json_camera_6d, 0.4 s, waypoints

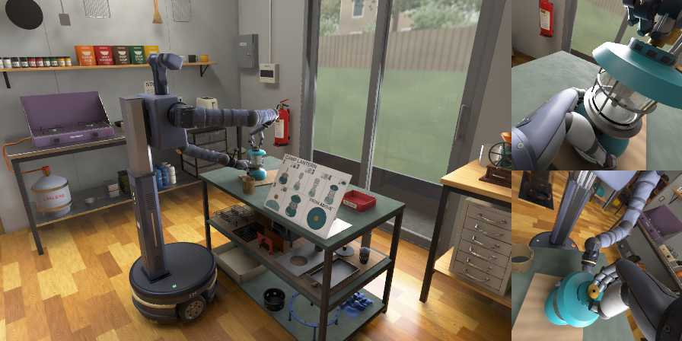R 1 -156 1987, 1 94 35, -100 0 2, 22, tips 15 25 124, 22 65 126, 4 60 126, -13 60 121, -28 59 110. L -5 8 2050, 78 62 -8, -35 32 -88, 96, tips 16 20 119, 22 -110 121, 4 -112 123, -12 -110 120, -28 -102 103. Base. Camera 1503, -1 -94 -35
{"right": {"position": [0.001, -0.156, 1.987], "rotation": [-0.020, 0.346, -0.938, -1.000, 0.004, 0.023], "gripper": 0.022, "thumb": [0.015, 0.025, 0.124], "index": [0.022, 0.065, 0.126], "middle": [0.004, 0.060, 0.126], "ring": [-0.013, 0.060, 0.121], "little": [-0.028, 0.059, 0.110]}, "left": {"position": [-0.005, 0.008, 2.050], "rotation": [0.525, -0.711, -0.469, -0.348, 0.323, -0.880], "gripper": 0.096, "thumb": [0.016, 0.020, 0.119], "index": [0.022, -0.110, 0.121], "middle": [0.004, -0.112, 0.123], "ring": [-0.012, -0.110, 0.120], "little": [-0.028, -0.102, 0.103]}, "base": [0.000, 0.000, 0.000]}

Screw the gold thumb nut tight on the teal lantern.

{"right": {"position": [0.004, -0.154, 1.985], "rotation": [-0.717, 0.253, -0.650, -0.697, -0.239, 0.676], "gripper": 0.005, "thumb": [0.016, 0.044, 0.120], "index": [0.020, 0.051, 0.122], "middle": [0.004, 0.054, 0.123], "ring": [-0.013, 0.056, 0.121], "little": [-0.028, 0.057, 0.110]}, "left": {"position": [-0.005, 0.009, 2.050], "rotation": [0.526, -0.709, -0.470, -0.347, 0.326, -0.879], "gripper": 0.096, "thumb": [0.010, 0.014, 0.120], "index": [0.021, -0.108, 0.122], "middle": [0.004, -0.105, 0.124], "ring": [-0.011, -0.104, 0.122], "little": [-0.028, -0.103, 0.103]}, "base": [0.000, 0.000, 0.000]}
